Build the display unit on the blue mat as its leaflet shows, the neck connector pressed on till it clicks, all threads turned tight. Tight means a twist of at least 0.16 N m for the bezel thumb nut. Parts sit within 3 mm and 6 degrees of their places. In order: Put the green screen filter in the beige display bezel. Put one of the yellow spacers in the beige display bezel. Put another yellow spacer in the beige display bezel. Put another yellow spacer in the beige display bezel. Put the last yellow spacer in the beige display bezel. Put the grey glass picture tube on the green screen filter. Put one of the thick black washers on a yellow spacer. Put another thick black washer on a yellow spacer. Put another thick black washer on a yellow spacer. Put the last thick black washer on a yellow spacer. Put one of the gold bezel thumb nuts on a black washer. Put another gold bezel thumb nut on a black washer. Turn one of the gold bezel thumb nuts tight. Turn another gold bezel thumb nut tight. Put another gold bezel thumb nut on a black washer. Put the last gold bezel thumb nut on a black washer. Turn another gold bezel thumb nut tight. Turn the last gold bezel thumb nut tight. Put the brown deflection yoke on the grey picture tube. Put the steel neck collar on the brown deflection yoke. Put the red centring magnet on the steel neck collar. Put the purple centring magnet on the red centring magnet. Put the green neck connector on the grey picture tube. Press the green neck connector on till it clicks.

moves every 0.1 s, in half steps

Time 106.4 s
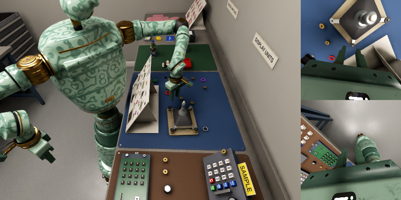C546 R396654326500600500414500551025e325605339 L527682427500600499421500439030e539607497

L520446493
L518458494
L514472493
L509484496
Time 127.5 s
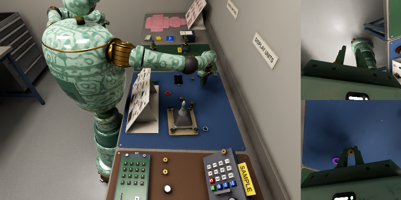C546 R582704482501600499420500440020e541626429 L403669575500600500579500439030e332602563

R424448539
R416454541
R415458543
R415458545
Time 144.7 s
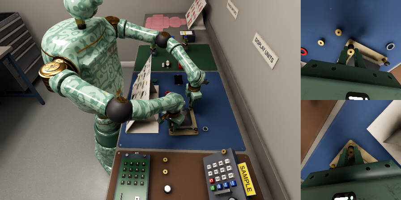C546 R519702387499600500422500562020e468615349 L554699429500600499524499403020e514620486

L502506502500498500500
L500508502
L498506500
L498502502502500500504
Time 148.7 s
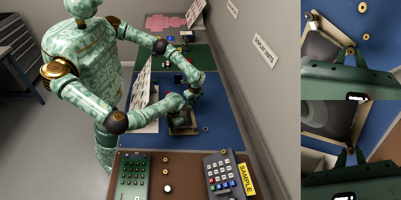C546 R520702387500600500552500415028e462631348 L553702429499600500589501545028e511631486

hold
hold
hold
R500498500500456500500 L498498500500460500500
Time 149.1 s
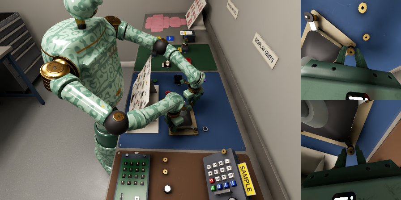C546 R520702387499600500556500417028e462631348 L553702429499600500587501549028e511631486

R500498500500412500500 L498498500500418498500
R498498500500398500500 L500498500500402498500
R498498502500398500500 L500498500500402500500e502488500
R498498500500396500500 L498498500500402500500
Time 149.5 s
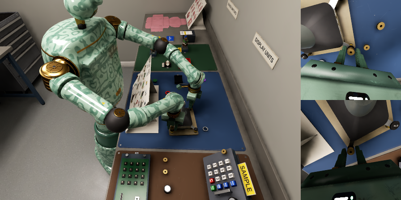C546 R520702387500600500598500480028e464627348 L553702429500600499532501595028e511630487

R498498500500396500500 L500498500500402500500
R498498500500396500500 L500498500500402500500
R498498500500396500500 L500498500500402500500
R498498500500396500500 L498498500500402500500e504490500
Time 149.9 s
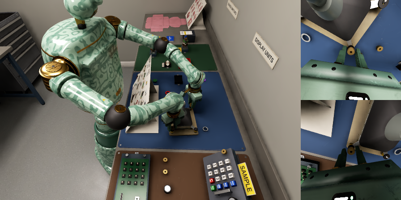C546 R519702387499600500583501556028e465622348 L553701429500600499459501591028e512629486

R500500500500396500500 L498498502500400500500
R500498500500396500500 L500498502500400500500
R500498500500396500500 L500498500500402500500
R500498500500396500500 L498498500500402500500
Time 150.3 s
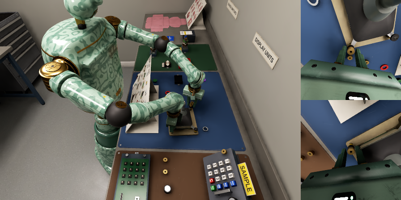C546 R520702387499600500519501598028e466619348 L554701429500600499408500539028e512627487

R498498500500396500500 L498498500500400500500e502488496
R500498500500396500500 L498498500500402500500
R498500500500400500500 L498498500500406500500
R498498500500420500500 L498500500500424500500
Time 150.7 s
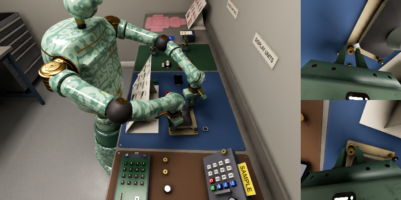C546 R519702387500600499447500585028e467616349 L553701429500600499405500469028e513626486

R500498500500442500490 L500498502500444500490
R500498502500468500500 L500498502500470500500
hold
hold
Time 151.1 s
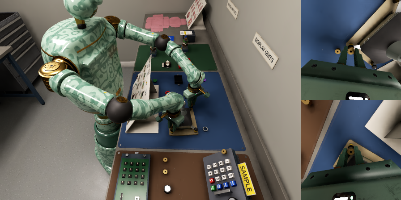C546 R520702387500600499430500572021e468615350 L554701429500600499413500451020e513625486

R500500500500508500497 L498500500500506500500
R500500500500544500500 L498500500500542500500
R500500500500582500500 L498500500500580502500
R498500500500600500500 L498500500500594502500e500502498
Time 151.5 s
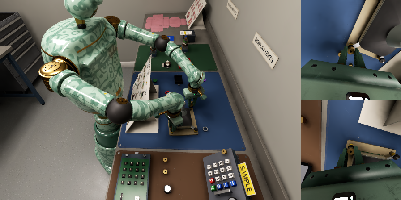C546 R520702387499600500466500594020e467616349 L554701429500600499401499489020e512626486

R498500500500604500500 L498500500500598500500
R498500500500604500500 L498500500500600500500
R498500500498604500500 L498500500500598500500
R498500500498604500500 L498500500500598500500
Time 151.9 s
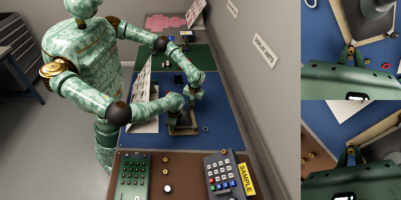C546 R520702387499600499543501590020e466619348 L554701429500600500420500560020e512627487

R498500500500606500500 L498500500500600500500
R498500500500604498500 L498500500500598500500
R498500500500604500500 L498500500500598500500e498502502
R498500500500604500500 L498500500500598500500
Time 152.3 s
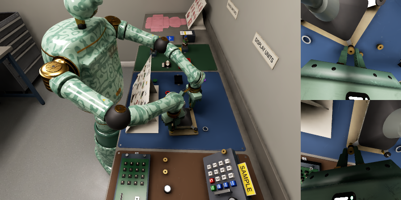C546 R520702387499600500595501533020e465623348 L554701429500600500482500598020e512629487

R498500500500604500500 L498500500500598500500
R498500500500604500500 L498500500500600500500
R498500500500604500500 L498500500500600500500
R498500500500604500500e496512500 L498500502500598500500e500500502
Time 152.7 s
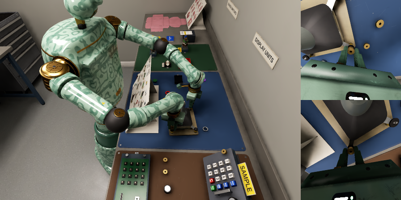C546 R520702387500600500590500456020e464627347 L553701429500600499554500584020e511630487

R498500500500600500500 L498500502500594502500
R498500500500582500500 L498500502500578502500
R498500500500560500508 L498500502500556500508
R498500500500532500500 L498498502500530500500
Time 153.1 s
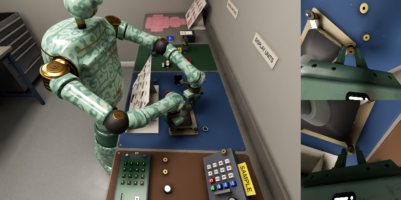C546 R520702387499600500553500415028e463629348 L553701429500600499589500546028e511631487

hold
L500498500
hold
hold
R500498500500456500500 L500500500500458500500
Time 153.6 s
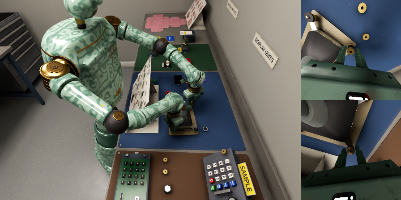C546 R520702387499600500556500417028e463629348 L553701429500600499587501549028e511631487

R500498500500412500500 L500500500500416500500
R500498500500398500500 L498498500500404500500
R500498500500396500500 L498498500500402500500e504490502
R498500500500396500500 L500500502500402500500
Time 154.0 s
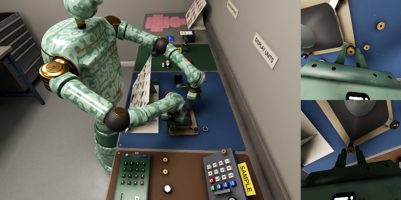C546 R520702387499600500598500480028e464625348 L553701429500600499532501595028e511630487

R500498500500396500500 L500498500500402500500
R500498502500396500500 L498498500500402500500
R498498500500398500500 L498498500502402500500
R498500500500398500500 L498500500502402500500e502490496
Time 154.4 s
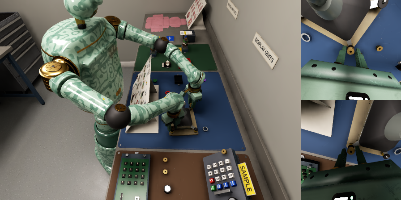C546 R520702387499600499584501555028e465622348 L553701429500600499459500591028e512629487

R500498500500396500500 L498500500500402500500
R500500500500396500500 L500498502500400500500
R500498502500396500500 L500498502500402500500
R498498502500396500500 L498498500500402500500
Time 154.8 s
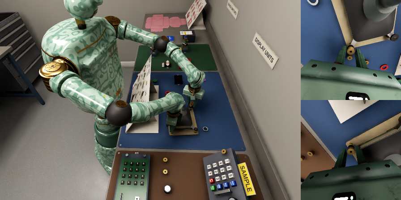C546 R520702387499600499519501598028e467618349 L553701429500600499408500539028e512628487

R498498500500396500500 L498498500500402500500e502488496
R498500500500396502500 L498500500500402500500
R500498500500400500500 L500500500500406500500
R500498500500418500500 L500498500500422500500
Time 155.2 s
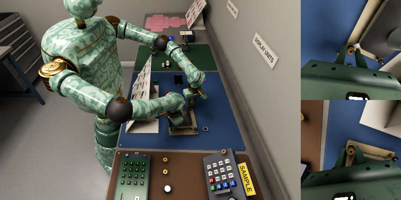C546 R520702387500600499446500584028e467615350 L554701429500600499405500469028e513626486

R500500500500442500490 L500498500500444500490
R498500500500468500500 L498500500500470500500
hold
hold
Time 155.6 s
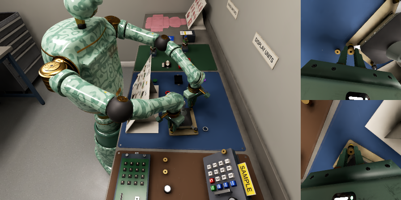C546 R520702387499600499430500572021e468615350 L554701429500600499413500451020e513625486

R500498500500508500500 L498498502500508500500
R500498500500544500497 L498498502500542500500
R500498500500584500500 L498498502500578500500
R498498500500602500500 L498498500500596500500e500502498
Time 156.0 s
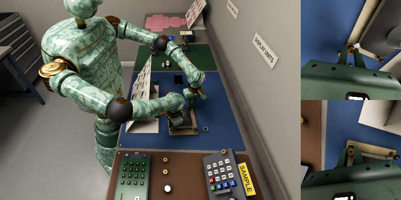C546 R520702387499600499457500590020e467616350 L554701429500600499402500479020e512626487

R498498500500604498500 L498498500500600500500
R498498500500602498500 L498498500500598500500
R500498500500604500500 L498498502500598500500
R500498500500604500500 L498498502500598500500
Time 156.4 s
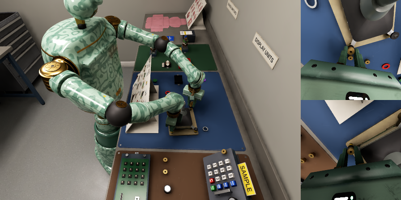C546 R520702387499600500543500590020e466619349 L553701429500600499419500559020e512628487

R498498500498604500500 L500498500500600500500
R498498500498604500500 L500498500500600500500e500502498
R498498500500606500500 L500498500500600500500
R498498500500604500500 L500498500500598500500
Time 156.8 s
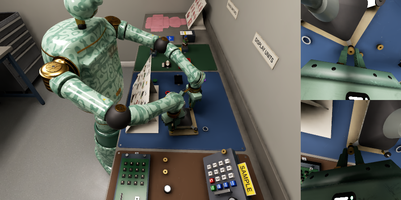C546 R520702387499600499591501542020e465622348 L553701429499600499473500596020e512629486

R498498500500604500500 L500498500500598498500
R498498500500604500500 L500498500500598498500
R498500500500602500500 L500498500500596500500
R498500500500604500500 L500498500500598500500e498500502
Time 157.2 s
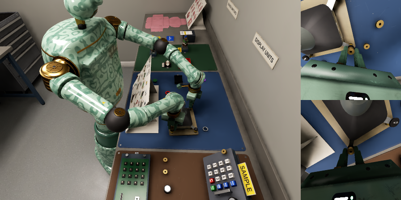C546 R520702387499600499593500465020e464626348 L553701429500600500546500589020e511631486

R498500500500600500500 L500498500498594500500
R498500500500582500500 L500498500498578500500
R498500500500558500508 L500498500500556500508
R498500500500530500500 L500498500500530500500
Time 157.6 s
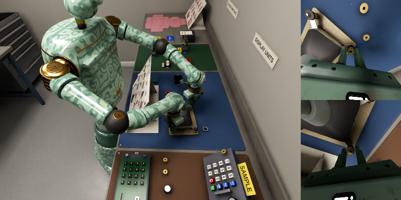C546 R520702387499600499553500415028e463629348 L553701429500600499589501546028e511631487

R498498500500510500500
L498500502
hold
hold
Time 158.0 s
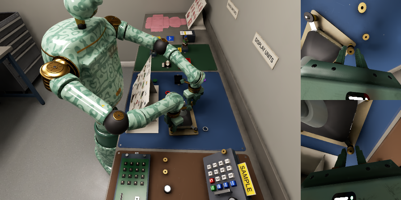C546 R520702387499600499552500414028e463630348 L553701429500600499589501545028e511631487

hold
R500500502500456500500 L498500500500458500500
R500500502500412500500 L498500500500416500500
R500498500500396500500 L500498500500402500500e504490496
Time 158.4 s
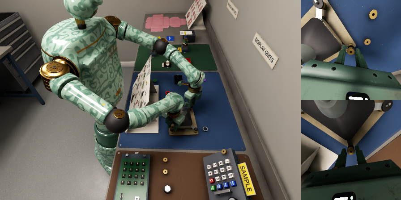C546 R520702387499600499582500443028e463628348 L553702429500600499565501576028e511631487

R500498500500396500500 L500498500502402500500
R498498500500396500500 L498498500500402500500
R498498500500396500500 L498498500500402500500
R498500500500396500500 L500498502500400500500
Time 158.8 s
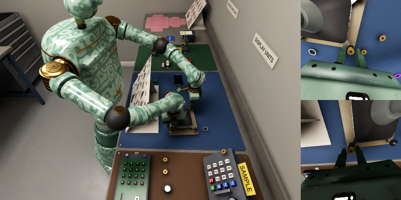C546 R520702387500600499598501519028e465624348 L553701429500600499495501600028e512630487

R500498500500396500500 L500500500500402500500e502490498
R500498500500396500500 L500500500500402500500
R500498500500396500500 L498498500500400500500
R498500500500396502500 L498498502500402500500
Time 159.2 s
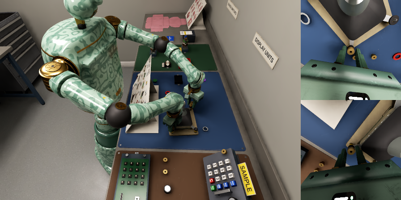C546 R520702387499600499556501583028e466620348 L553701429500600499428501570028e512628487

R500498500500396500500 L498498500500402500500
R500498502500396500500 L498498500500402500500e504490496
R500498500500398500500 L498498500502404500500
R498500500500396500500 L500500500500402500500
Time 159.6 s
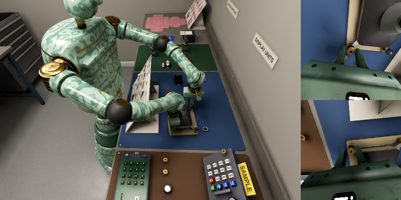C546 R520702387500600499480501598028e467617349 L553701429500600500400500503028e512626486

R498500500500400500500 L500500500500404500500
R498498500500418502500 L500498502500422500500
R500498502500442502490 L498498500500446500490
R500500500500470500500 L498498500500470500500
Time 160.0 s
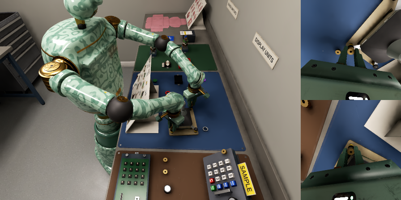C546 R520702387499600499434500575020e468615350 L554701429500600499411500455021e513626486

hold
R500498500500498500500
R500498500500506500497 L498500500500508502500e500494496
R500498500500544498500 L498500500500542502500
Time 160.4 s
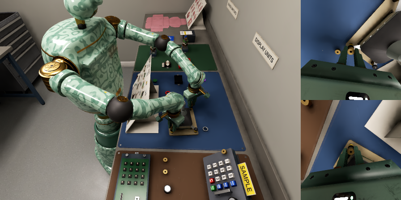C546 R520702387499600499435500576020e468615350 L554701429500600499410500456020e513625486

R500498500500584498500 L498500500500580500500
R500500500500602500500 L498500500500596500500
R500500500500604500500 L498498500500598500500
R500500500500604498500 L498498500498600500500
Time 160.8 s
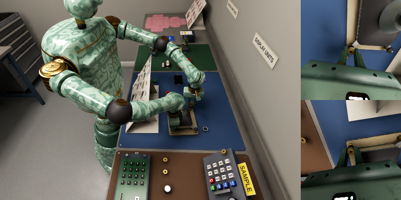C546 R520702387499600499505501600020e467617349 L553701429500600500403500526020e512627486

R500500500500604498500 L498498500498600500500e502504502
R500500500500604500500 L498498500500598500500
R500500500500604500500 L498498500500598500500
R498500500498604500500 L498498500500600500500
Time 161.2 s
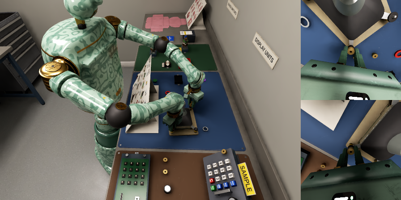C546 R520702387499600500575501566020e466620348 L553701429500600499448501585020e512628487

R498500500498602500500 L498498500500598500500
R498500500500604498500 L498498500500598500500
R498500500500604498500 L500498500500598500500e500500500
R498500500500604500500 L500498500500598500500
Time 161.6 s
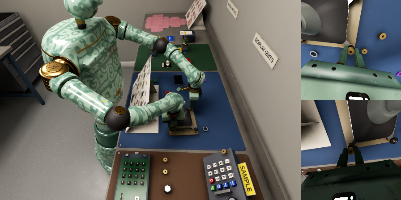C546 R520702387500600499600500494020e465624348 L553701429500600499519501598020e512630487

R498500500500604500500 L500498500500598500500
R498500500500604500500 L500498500500598500500
R498500500500598500500 L500498500500594500500
R498500500500582500500 L500498500500578500500
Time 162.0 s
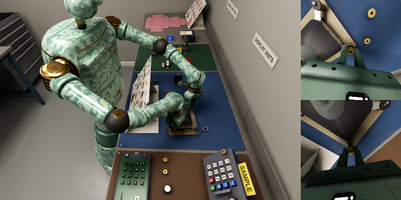C546 R520702387500600499574500432020e463628348 L553701429500600500575500567020e511631486

R498500500500560500508 L500498500498556500508
R498500500500532500500 L500498500498530500500
hold
L498500500
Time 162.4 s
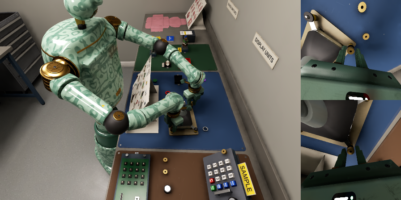C546 R520702387499600499552500414028e463630348 L553701429500600499590501545028e511632487

hold
hold
R500498500500456500500 L498500502500458500500e502490500
R500498500500412500500 L498500502500416500500
R500498500502396500500 L500498500500402500500
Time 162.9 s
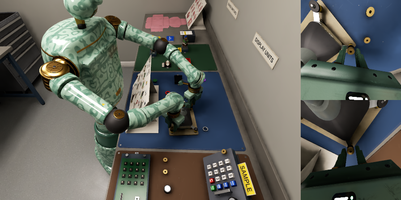C546 R520702387499600499570500428028e463628348 L553701429500600499578501563028e511630487

R498498502500396500500 L498500500500402500500
R498498500500396500500 L500498500500402500500
R500498500500396500500 L500498500500402500500
R500500500500396500500 L498498500502402500500e502490498
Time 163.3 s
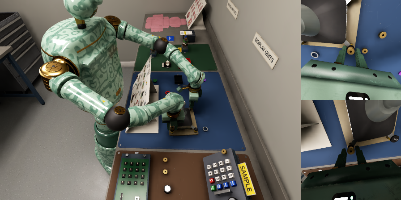C546 R520702387499600499600501500028e465624348 L553701429500600499514501599028e511630487

R498500500500398500500 L498498500502402500500
R498498500500396502500 L500498500500400500500
R500498500500398500500 L500500502500402500500
R500500502500398500500 L500500502500404500500e502490500
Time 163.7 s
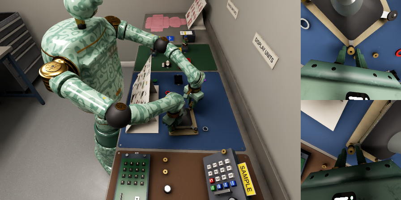C546 R520702387499600499563501577028e466620348 L553701429500600499435500576028e512629487

R498498500500396500500 L498498500500402500500
R500498500500396500500 L498498500500402500500
R500498500500396500500 L498500500500402500500
R498498502500396500500 L498500502500402500500
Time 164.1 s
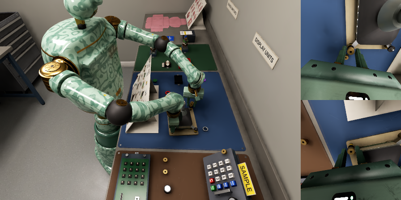C546 R520702387500600499490501599028e467617349 L553701429500600499401500512028e512627486

R498500502500400500500 L498498502500404500500e504488498
R498500500500418502500 L500498500500422500500
R500498500500440502490 L500498498500444500490
R500498500500468500500 L498500500500470500500
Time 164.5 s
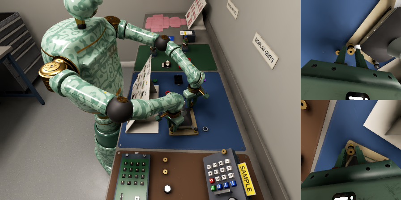C546 R520702387499600499433500575027e468615350 L554701429500600499411500455021e513625486

R500498500
hold
R500498500500508500500 L498498500500508500500
R500498500500544500497 L498498500500542500500
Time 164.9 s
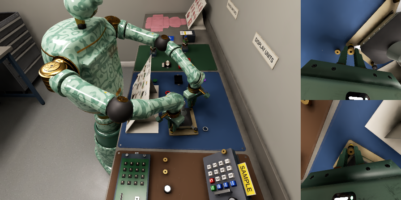C546 R520702387499600499431500572021e468615350 L554701429500600499413500451020e513625486

R500498500500584498500 L498498500500580502500
R498500500500600498500 L498498502500596502500
R498500500500604500500 L498498500500598500500
R498500500500604500500 L498498500500598498500e500502502
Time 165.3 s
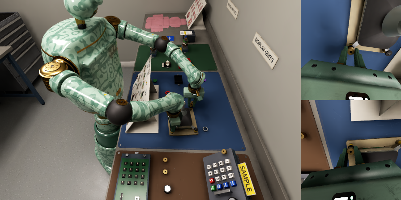C546 R520702387499600500495500600020e467617349 L553702429500600499402500517020e512628486

R498500500500604500500 L500498500500598500500
R498500500500604500500 L500498500500598500500
R498500500498604500500 L500498502500598500500
R498500500498604500500 L500498502500598500500
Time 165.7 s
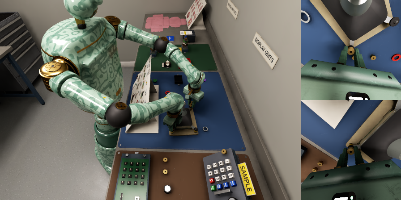C546 R520702387499600500561501580020e466620348 L553702429500600500433500574020e512629486

R498500500500602500500 L500498500500596500500e498502502
R498500500500604500500 L500498500500598500500
R498500500500604500500 L500498500500600500500
R498500500500604500500 L500498500498598500500
